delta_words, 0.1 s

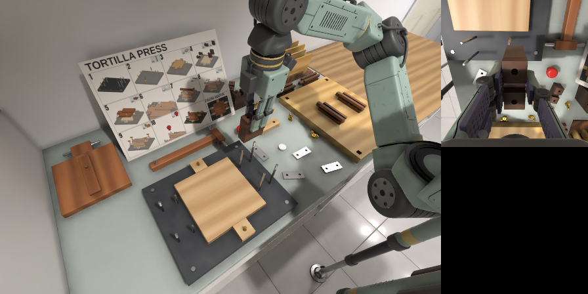R 93 359 385, 0 100 0, -56 0 83, 25. Base. Camera 1444, 2 78 63, 100 -3 0

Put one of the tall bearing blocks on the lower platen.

R left 3 down 12 near 13 tipaway 0 close 25 B500500500
